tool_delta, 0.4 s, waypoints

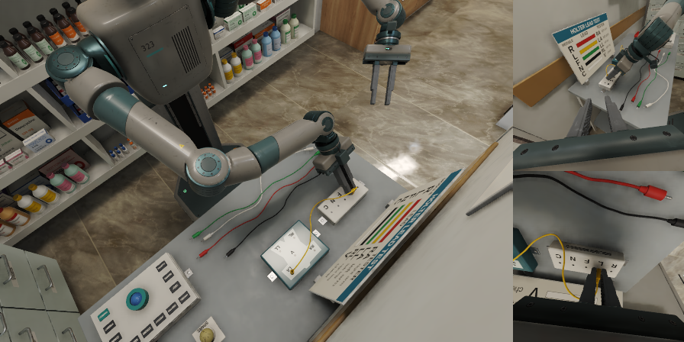R 213 820 391, 41 81 -42, 71 0 70, 11. L 321 677 626, -14 57 -81, -98 0 18, 31. Base. Camera 874, -10 86 50, 99 11 0

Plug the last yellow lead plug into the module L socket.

R504499505500499500489 L500501500 B500500500
